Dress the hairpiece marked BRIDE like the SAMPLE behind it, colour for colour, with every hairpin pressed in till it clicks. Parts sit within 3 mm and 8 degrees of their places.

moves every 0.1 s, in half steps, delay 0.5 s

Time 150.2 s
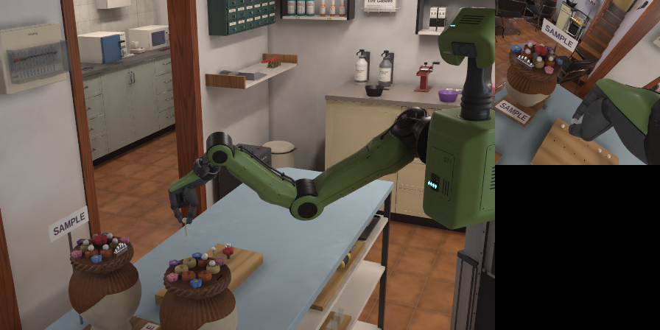C519 R451653600500600493407502537002t515533624i516557626m507545563r489543556e531648614

R504530423507468500500t502512497
R501540463503486499500
R501530491
R501510498
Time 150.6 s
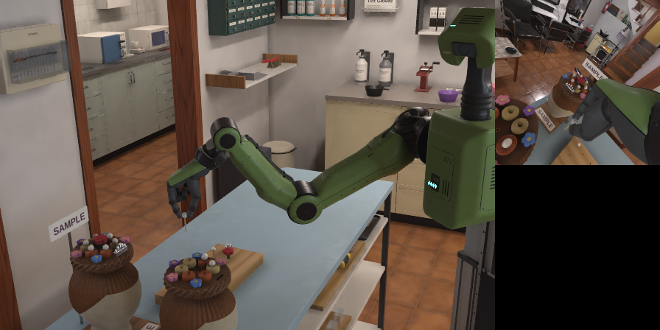C519 R455639572498600497400498496002t515533624i516557626m507545563r489543555e528642593

R501500498500500500500
hold
R502502497
R509508493501496503500
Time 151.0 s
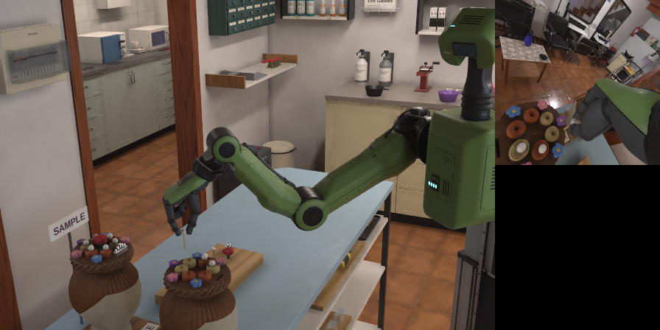C519 R456645559499600501403499476003t516533625i516557626m507545563r489543555e531644587

R517514487502492504500
R516518489501492503500
R510520492501496503500
R504522498
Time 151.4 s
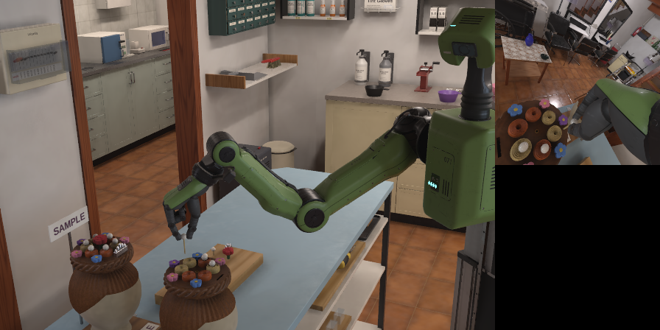C519 R456645559499600501403499475003t516533625i516557626m507545563r489543555e531644587

R500520500
R500520500
R500518500
R500512500
